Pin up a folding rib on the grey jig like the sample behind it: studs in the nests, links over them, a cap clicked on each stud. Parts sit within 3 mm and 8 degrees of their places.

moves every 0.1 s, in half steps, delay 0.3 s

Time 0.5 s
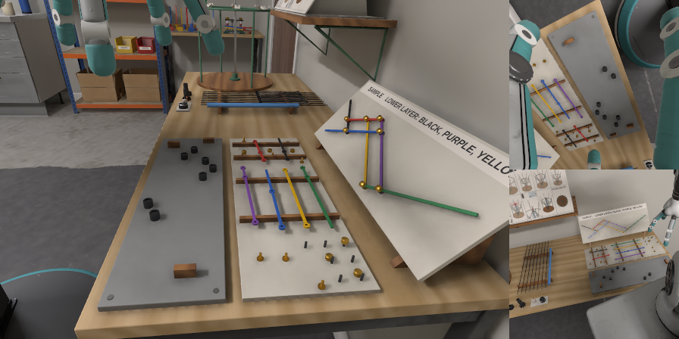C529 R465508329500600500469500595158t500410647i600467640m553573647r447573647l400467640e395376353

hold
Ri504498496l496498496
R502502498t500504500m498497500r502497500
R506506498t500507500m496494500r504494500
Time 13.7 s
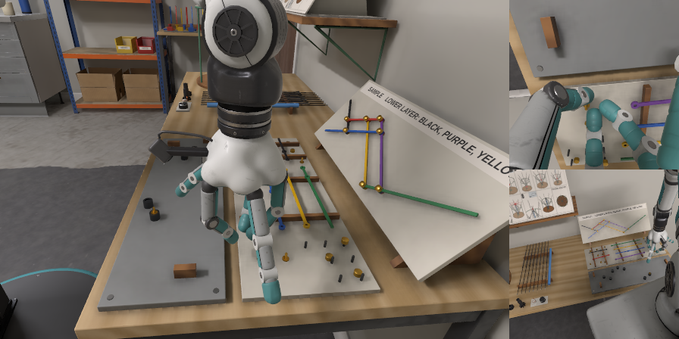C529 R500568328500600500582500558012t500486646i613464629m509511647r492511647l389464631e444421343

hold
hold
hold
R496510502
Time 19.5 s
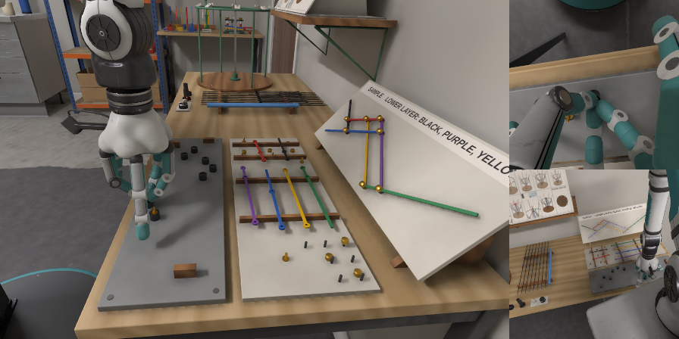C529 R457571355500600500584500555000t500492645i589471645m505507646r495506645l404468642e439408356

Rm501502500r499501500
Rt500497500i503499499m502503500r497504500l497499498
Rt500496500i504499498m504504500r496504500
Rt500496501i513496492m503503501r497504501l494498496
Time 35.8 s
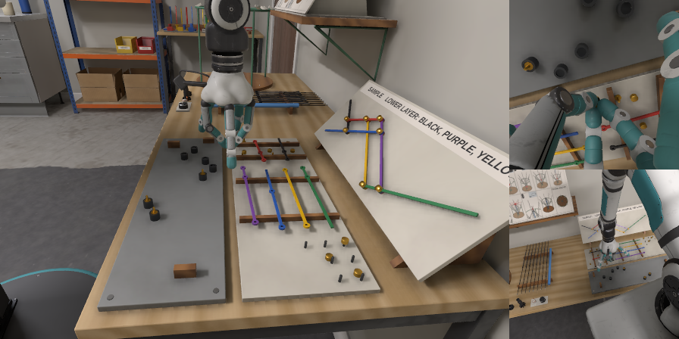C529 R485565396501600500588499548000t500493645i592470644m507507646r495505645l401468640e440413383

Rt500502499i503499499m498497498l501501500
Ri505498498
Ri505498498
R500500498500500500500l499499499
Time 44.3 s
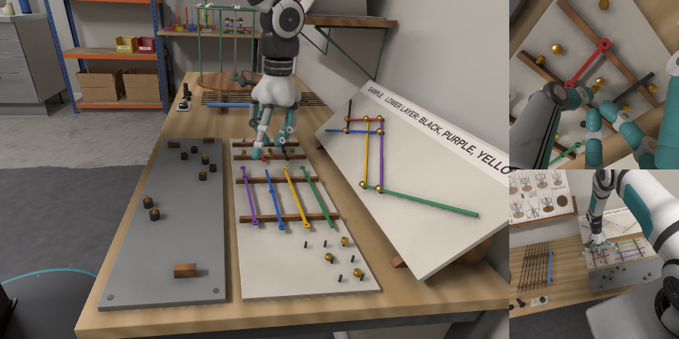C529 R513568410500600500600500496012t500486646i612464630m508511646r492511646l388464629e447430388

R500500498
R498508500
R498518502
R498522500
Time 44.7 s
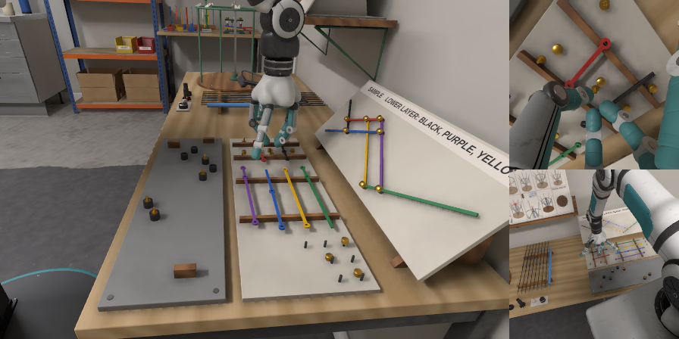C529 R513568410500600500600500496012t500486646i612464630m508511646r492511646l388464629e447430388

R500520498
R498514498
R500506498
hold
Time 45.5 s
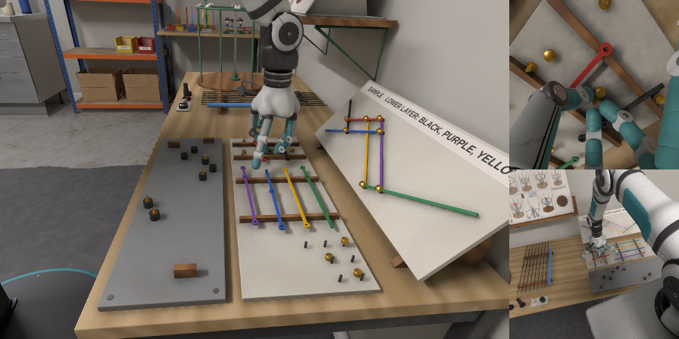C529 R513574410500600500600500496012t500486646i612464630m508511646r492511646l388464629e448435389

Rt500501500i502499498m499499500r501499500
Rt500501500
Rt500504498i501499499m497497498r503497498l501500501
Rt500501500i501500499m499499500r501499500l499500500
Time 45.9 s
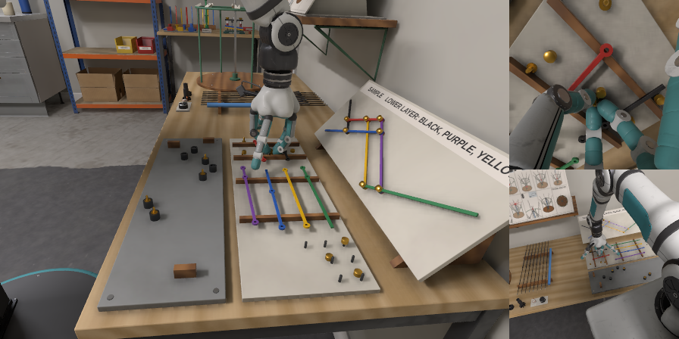C529 R513574410500600500600500496007t500489646i611464631m507509646r493509646l388464629e448435389

Rt500501500i501500499m498498499r502499499
Rt500504498i499500501m496496497r504496497l503501503
Rt500509495i496501503m494493495r506493495l506502505
Ri493502505m494493495r506493495l507502506
Ri494502505l506502505
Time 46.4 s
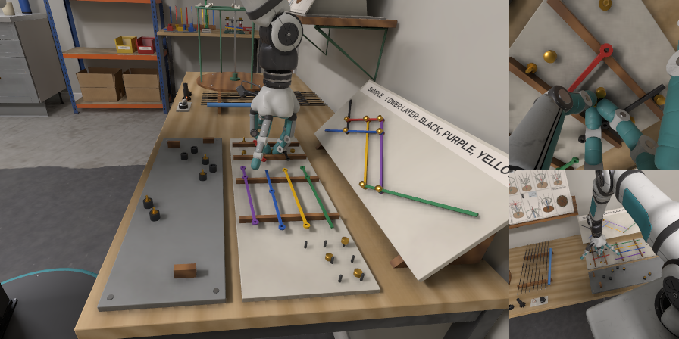C529 R513574410500600500600500496005t500491646i611464631m507508647r493508647l387464629e448435389

Ri494502505r504495497l506502505
Ri494502504m496494496l506502505
Ri494502504
R500496498t500505497i495502503m496495497r504496497
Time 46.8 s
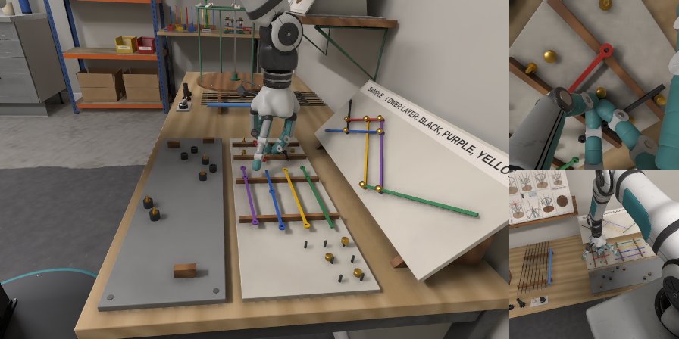C529 R513574410500600500600500496000t500493645i605466636m505507645r495506645l394466635e448435389

R500488498i494502504m496496497r503497497
R498480498t500504497m497496497r503497498
R494470498500498500500t500504498i496501502
R488462498500492500500r502498498
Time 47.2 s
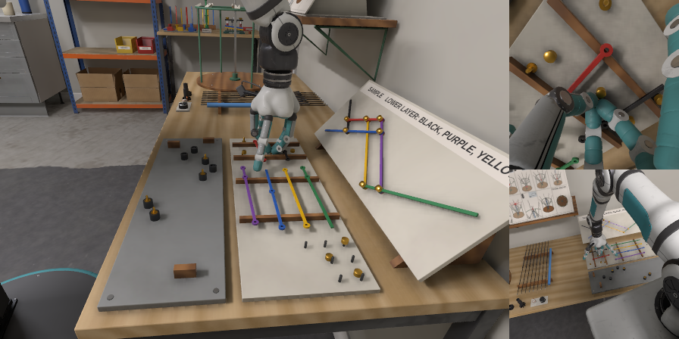C529 R513574410500600500600500496000t500493645i598468640m506507646r495506645l400468640e448435389

R464464492500478500500t500504498
R438470486500462500500i498501501m498497498
R410480479500444500500i497501501
R388490475500432502500
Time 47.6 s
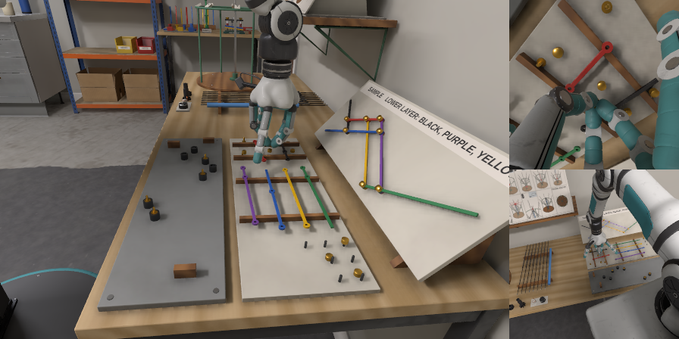C529 R512569410500600500600500499000t500492645i593470644m506507645r495506645l400468640e447430389

R378498473500426502500
R380502473500424500500
R386502473500428500500
R398502477500436502500
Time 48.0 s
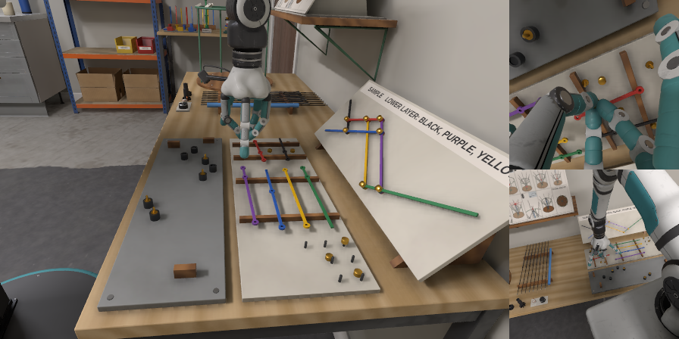C529 R494564406500600500593500537001t500493645i590471645m506507646r495506645l400468640e440416388

R426502483500454502500
R454502488500472502500i499500500r502498499
R478500494500486502500
hold
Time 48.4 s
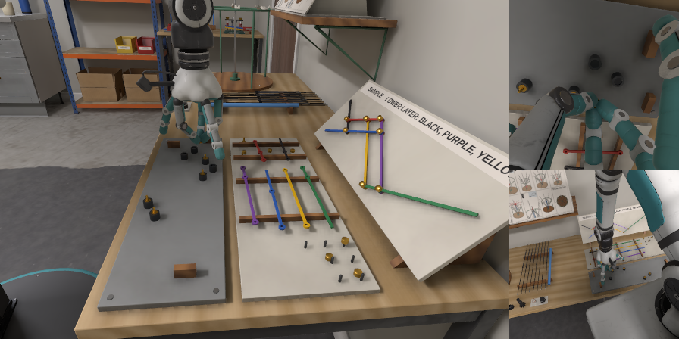C529 R469565401501600500561499580001t500493645i590471645m506507646r495506645l400468640e434407388

hold
hold
R498510496
R498520496
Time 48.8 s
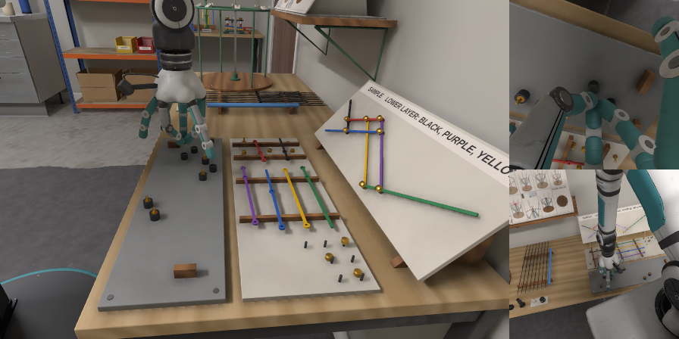C529 R463565400500600500549500587001t500493645i588471645m506507646r494506645l400468640e433406388

R500522498
R500516498
R500510498500500498500
R498506498
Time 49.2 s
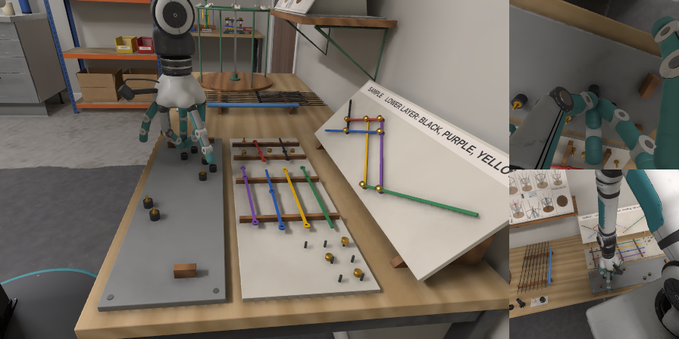C529 R463568400499600500549500587001t500493645i588471645m506507646r494506645l400468640e435408388

R498504498
R498502498t500503499m498497499
Rt500501500m499499500r501499500
Rt500499500m500500499r500501500
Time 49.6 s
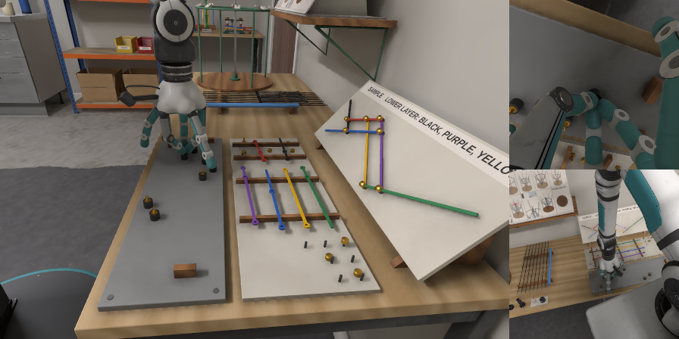C529 R463571400500600500549500587001t500493645i588471645m506507646r494506645l400468640e436410389

Rm500501499r499501500
R500500498t500499499m501501499
Rm501501500r499501500
Rt500496500i503499499m502503500r497504500l498499499
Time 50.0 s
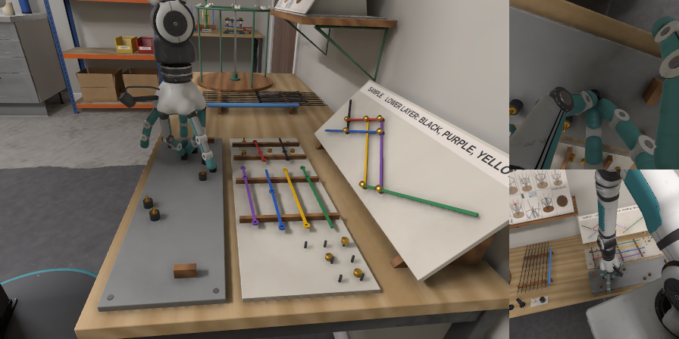C529 R463571400500600500549500587002t500491646i588471645m507507646r494507646l400468640e436411389

Rt500496500r496505500
Rt500496501i510497495m502503501r497504501l495498496
Rt500497501i515495491
Ri515495490m501502501r500502501l490497492
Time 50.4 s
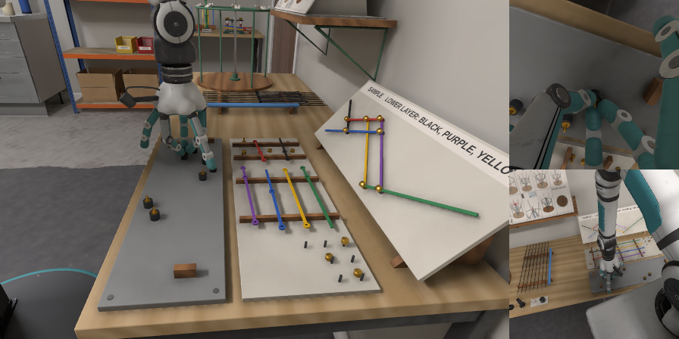C529 R463571400500600500549500587007t500489645i590470644m508509645r493509645l399467639e436411389

Rt500498501i512496491
Ri508498493
Ri506499495l496499496
Rl497499497
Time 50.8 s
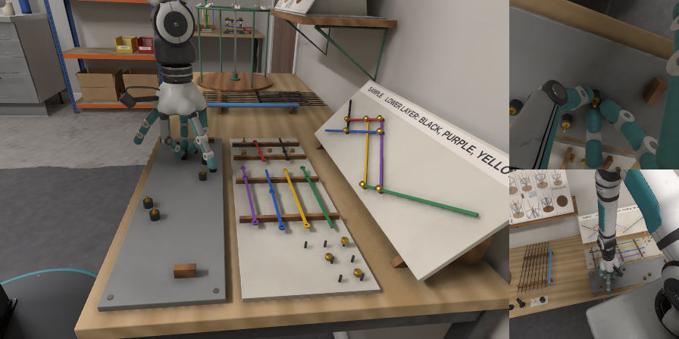C529 R463571400500600500549500587014t500485646i605466635m509512646r491512646l394466635e436411389

Rt500502500i502499498m499499500r500499500
R498492498t500502499i500499500m498499499
R498486498t500507496i497501503m496495497r503495497l499499499
R500482500500498500500t500501500i501500500m499500500r500499500l497499497
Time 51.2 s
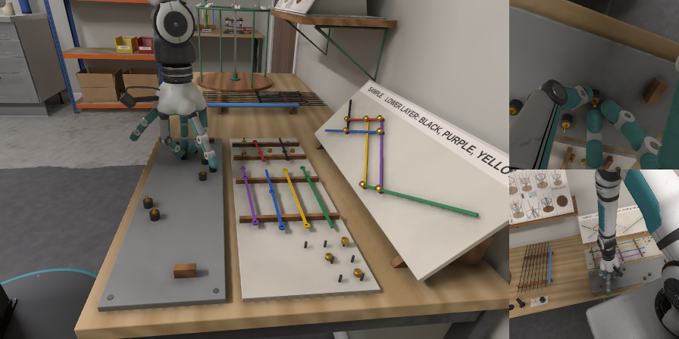C529 R463571400500600500549500587015t500484647i612464629m510512646r491513646l390465632e436411389

R506478504500494500500t500503499i498501501m498497499r502498499l499499499
R518478514500480500500t500506497i496501503m496495497r504495497l502501502
R532482524500464500500t500498501i502499498m501501501r500501501l498499498
R546488536500448500500i502499498
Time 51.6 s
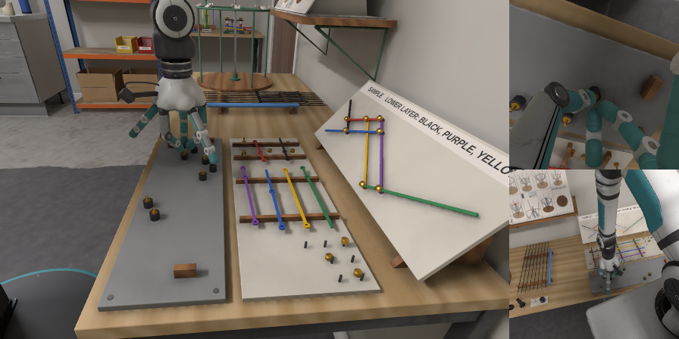C529 R463569400500600500548500587009t500488645i612464630m507510645r492510645l389464631e435409389

R558494546500436500500i504499497
R562498550500432500500i503499497
R564500550500430500500l499500499
R564502550502430500500
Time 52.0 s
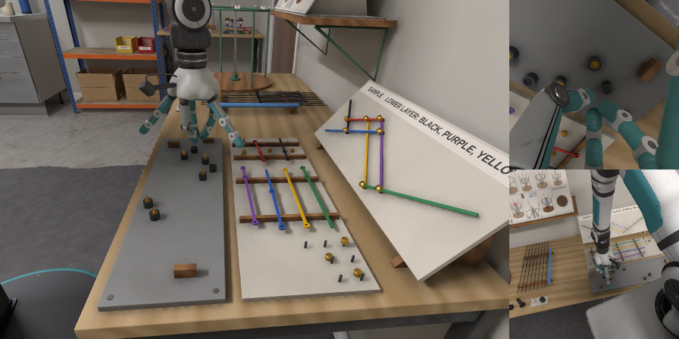C529 R472565407500600500519500598009t500487646i610464632m508510646r492510646l388463630e434409390

R562504550502432500500i503499497
R558506546500436500500
R552508542500442498500
R538508530502456498500
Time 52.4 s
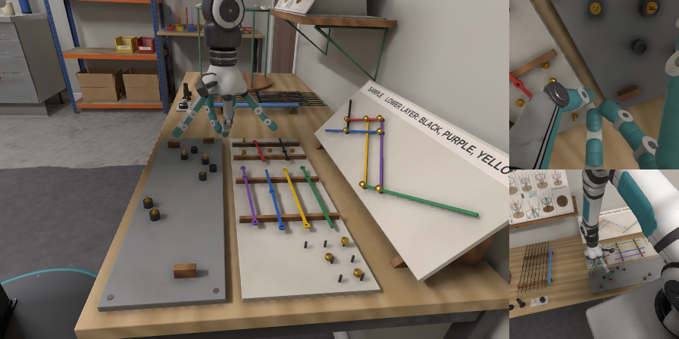C529 R486566418500600500467500594011t500487646i611464631m508511646r492511646l389464630e437415395

R522504516502474500500
R510500506500488500500l498499498
hold
hold
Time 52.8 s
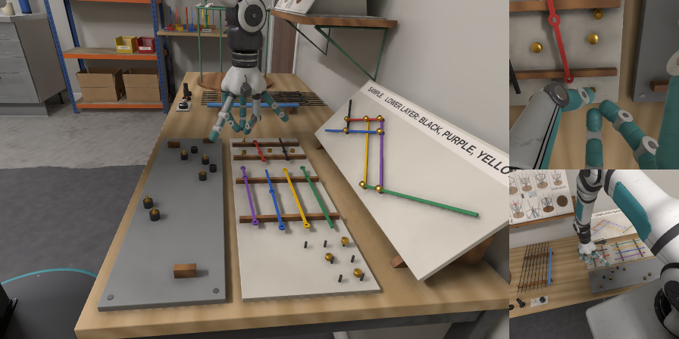C529 R496568427500600500434500575011t500487646i612464630m508511646r492511646l389464631e440424399

Rl499500499
hold
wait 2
R498498496
hold
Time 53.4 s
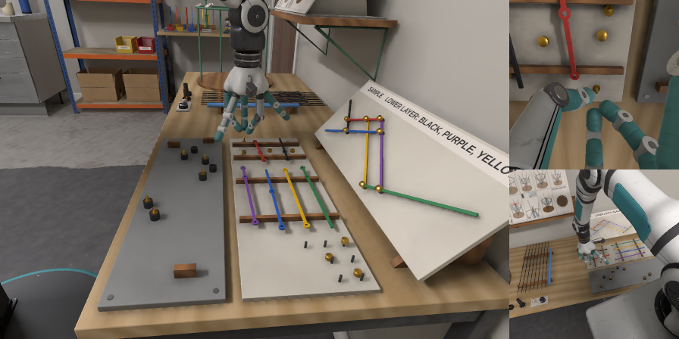C529 R497568427500600499432500573011t500487646i612464630m508511646r492511646l388464630e440425399

hold
hold
R498510498
R496520496
R496524496
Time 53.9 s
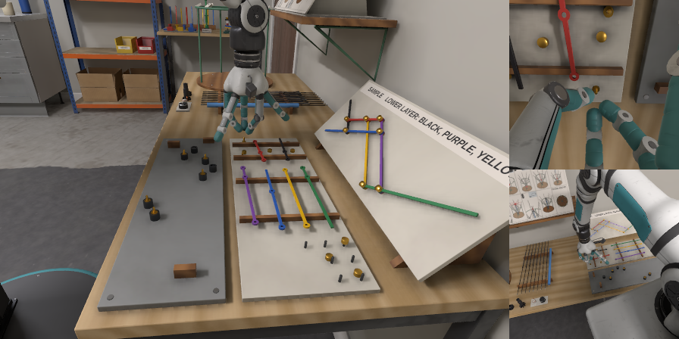C529 R496568427500600499432500573011t500487646i612464630m508511646r492511646l389464631e440425399

R498518498
R498512498
R500506498
R500502498
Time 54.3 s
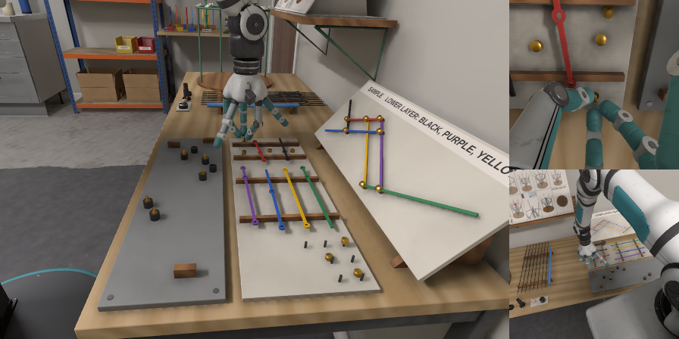C529 R496573427500600499432500573011t500487646i612464630m508511646r492511646l389464631e441428399

hold
Rt500501500i501500499m499499500r501499500
Rt500502500r501498500
Rt500503499i500500499m498498499r502498499l499500499
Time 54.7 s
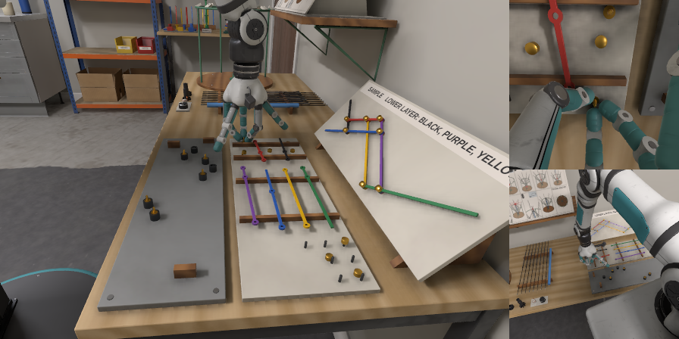C529 R496574427500600499432500573010t500487646i611464630m508510646r492511646l389464631e442429400

Rt500500501i502499498m499500500r500499500l498499498
Rt500499500
Rt500503498i502499498m498497498r502497498l499500499
Rt500501500i502500498m499499500r501499500l499500499
Ri501500499r501500500
Rt500503498i499500500m497498498r503498498l502500501
Rt500508495i497501503m495494495r506494495l506502505
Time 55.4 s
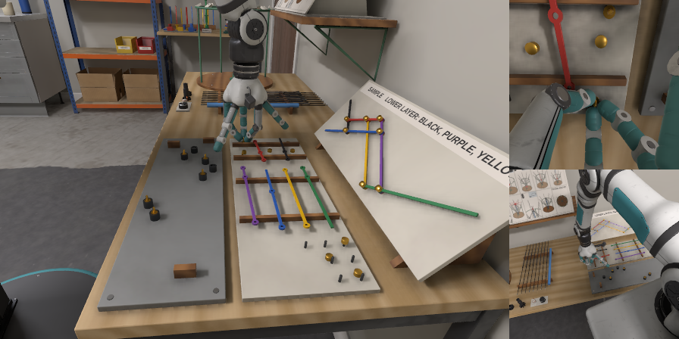C529 R496574427500600499432500573006t500490645i612464630m507509646r493509646l388464630e442429400

Rt500499501i503499497m500501501r500501501l499500499
Rt500500501i504499496m499499500r501500500l498500499
Rt500505498i500500499m497496498r503496498l503501503
Rt500509495i494502505m495493495r505493495l506502505
Rl506502505
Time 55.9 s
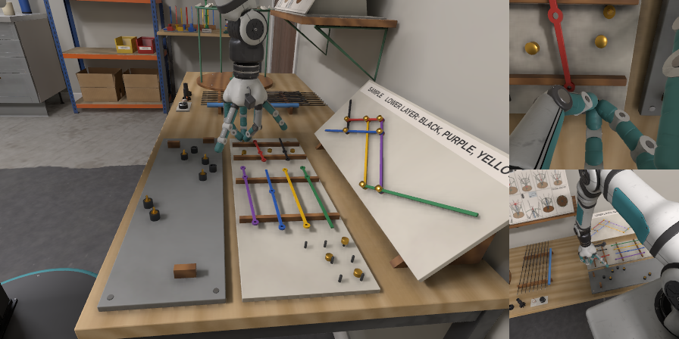C529 R496574427500600499432500573002t500492644i609465633m506507645r494507645l391465632e442429400

Ri494502505m495494496l506502505
Ri494502505l506502505
Ri494502504r504495497l506502504
Ri494502504l503501502
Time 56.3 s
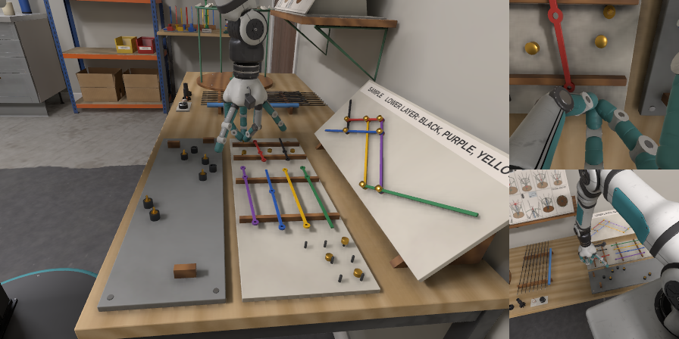C529 R496574427500600499432500573000t500493645i607465635m505506645r495507645l394466635e442429400

Rt500506496i494502504m496495496l502500501
R500490498t500505497i494502504m496496497r504496497l504501502
R498478498m497496497
R496468496502498500500t500504498i498501501m497497498r503497498l504501502
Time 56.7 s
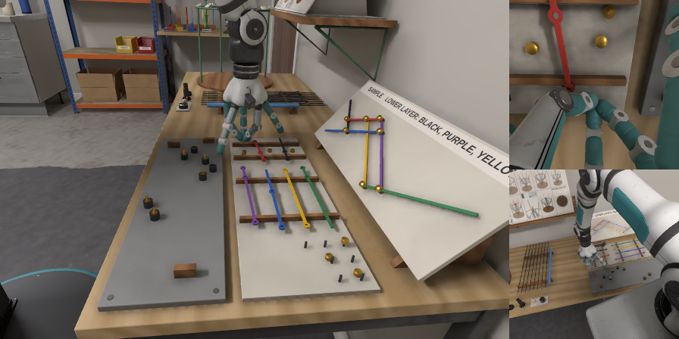C529 R496574427500600499432500573000t500493645i599468640m505506645r495507645l401468640e442429400

R490462492502496500500l504501502
R472462482500490500500i499500500l504501502
R450468468500482500500t500504498i498500501l504501502
R428482453500472500500m498497498l503501502
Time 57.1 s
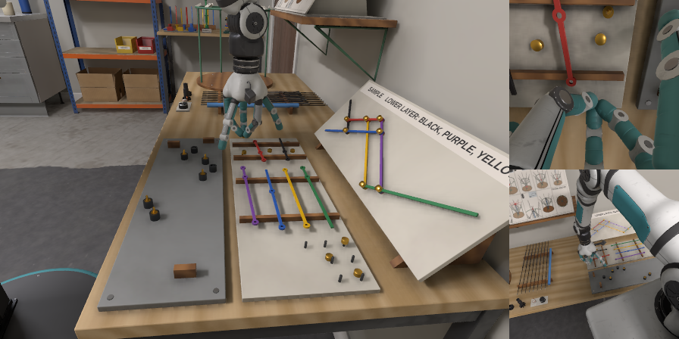C529 R496570427500600500431500573000t500492645i594470644m505507645r495507645l405469642e441426399

R414494443500466500500i498501501r502497498l503501501
R410500441500466500500
R418502447500470500500r502498498
R440502462500478500500i499500500
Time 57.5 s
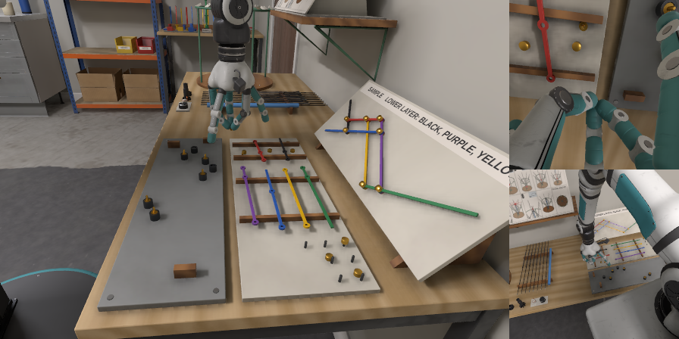C529 R486564420500600500422500563001t500492645i592470644m505507645r495507645l409470644e437415396

R464502476500486502500i499500500
R484500488
R494500494498498500500
hold
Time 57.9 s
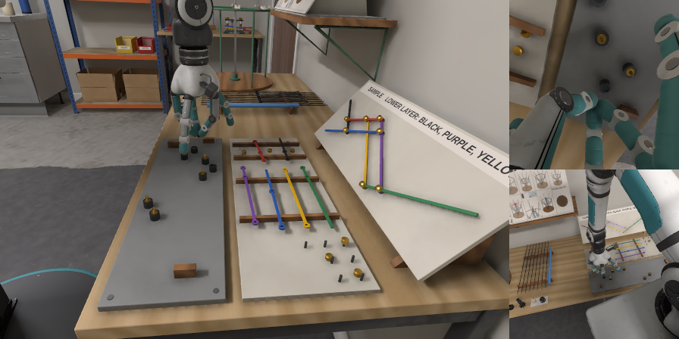C529 R469565410501600500410500544001t500492645i590471645m505507645r495507645l411471645e433408393

hold
R500510498
R500520498
R498520498
